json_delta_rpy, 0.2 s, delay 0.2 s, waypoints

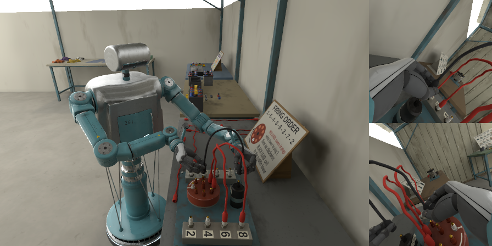R 633 37 189, 83 45 -34, 50 -86 7, 12, tips 15 33 125, 21 60 126, 4 60 125. L 727 153 179, 34 -93 -15, -94 -34 -1, 12, tips 15 -33 124, 21 -60 126, 5 -60 125. Base. Camera 1169 -451 699, -73 55 -41, 61 79 -2

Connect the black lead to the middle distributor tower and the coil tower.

{"right": {"position": {"x": -1.9, "y": -1.2, "z": -33.6}, "rotation": {"roll": -1.1, "pitch": -4.1, "yaw": 0.4}, "grip": 0.00, "thumb": {"thumb_x": 1.9, "thumb_y": 15.3, "thumb_z": -5.2}, "index": {"index_x": -0.3, "index_y": -10.5, "index_z": -3.3}, "middle": {"middle_x": 0.8, "middle_y": -4.6, "middle_z": -2.7}}, "left": {"position": {"x": -1.9, "y": -1.2, "z": -31.6}, "rotation": {"roll": -0.1, "pitch": 0.1, "yaw": 0.0}, "grip": 0.01, "thumb": {"thumb_x": 2.2, "thumb_y": -20.4, "thumb_z": -6.8}, "index": {"index_x": -0.6, "index_y": 13.9, "index_z": -4.9}, "middle": {"middle_x": -0.3, "middle_y": 7.7, "middle_z": -3.2}}, "base": {"forward": -0.1, "left": 0.0, "turn_left": 0.0}}
